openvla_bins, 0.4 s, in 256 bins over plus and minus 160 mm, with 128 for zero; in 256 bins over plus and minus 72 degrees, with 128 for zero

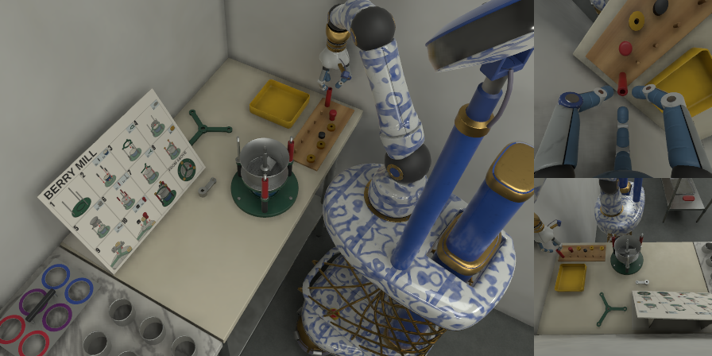R 205 -307 1577, -1 58 82, -97 -21 14, 31, tips 0 -24 147, 20 12 146, -21 12 146. Base. Camera 1222, 1 -58 -82

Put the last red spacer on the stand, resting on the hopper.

128 138 143 128 128 128 56 128 128 128 128 128 128 128 128 128 128 128 128
